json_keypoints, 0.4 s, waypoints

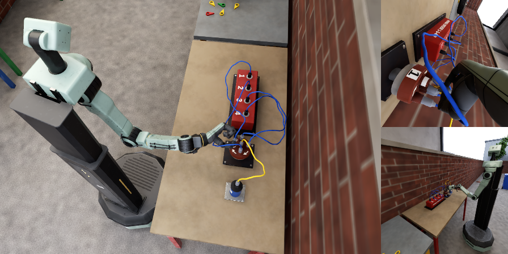R 249 -653 1035, 9 -96 -25, 99 7 7, 4, tips 21 39 128, 24 70 130, 8 54 76, -13 52 67. Base. Camera -394 -768 2345, 42 24 -88, 41 -91 -6
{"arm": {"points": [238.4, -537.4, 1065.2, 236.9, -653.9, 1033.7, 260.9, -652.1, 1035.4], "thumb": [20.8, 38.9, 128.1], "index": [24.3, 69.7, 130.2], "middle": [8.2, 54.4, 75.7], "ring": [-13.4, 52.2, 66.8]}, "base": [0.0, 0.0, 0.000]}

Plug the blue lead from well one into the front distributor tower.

{"arm": {"points": [238.3, -537.4, 1057.5, 240.0, -653.9, 1026.8, 259.8, -652.4, 1028.8], "thumb": [23.7, 54.9, 120.9], "index": [27.2, 54.8, 122.3], "middle": [8.3, 54.4, 75.8], "ring": [-13.4, 52.2, 66.7]}}
